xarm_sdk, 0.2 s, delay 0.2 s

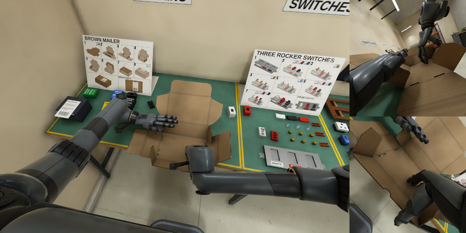R 390 -10 850, -18 -9 -98, 96 21 -20, 96, tips 16 -13 121, 29 105 124, 6 106 125, -18 107 121. L 519 153 848, -16 -62 -77, -16 78 -60, 28, tips 58 -103 74, 33 -143 97, 6 -153 102, -22 -144 97. Base. Head 10 52. Camera 119 13 1515, 61 11 -79, 17 -98 0
right.set_servo_cartesian([390.5, -9.9, 850.3, -168.6, 2.6, 102.7])
right.set_gripper_position(850)
right.move_thumb(16.5, -13.2, 121.5)
right.move_index(28.9, 104.8, 123.9)
right.move_middle(5.6, 106.4, 124.8)
right.move_ring(-18.0, 106.7, 120.8)
left.set_servo_cartesian([519.1, 152.7, 848.1, -142.0, -13.0, -178.4])
left.set_gripper_position(252)
left.move_thumb(57.7, -103.1, 73.6)
left.move_index(33.4, -143.1, 96.5)
left.move_middle(5.6, -153.0, 101.6)
left.move_ring(-21.9, -144.1, 97.2)
base.move(0.0, 0.0, 0.0)
head.move(10.0, 51.9)

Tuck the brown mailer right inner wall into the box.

right.set_servo_cartesian([388.5, -11.8, 838.4, -165.2, 2.2, 103.2])
right.move_thumb(16.6, -13.3, 121.4)
right.move_index(28.6, 106.5, 123.2)
right.move_middle(5.6, 114.8, 124.0)
right.move_ring(-18.1, 106.7, 120.6)
left.set_servo_cartesian([523.7, 153.2, 844.4, -142.1, -13.3, -178.2])
left.move_thumb(58.3, -103.2, 73.7)
left.move_index(33.2, -143.2, 96.6)
left.move_middle(5.6, -152.2, 101.7)
left.move_ring(-21.5, -144.2, 97.0)
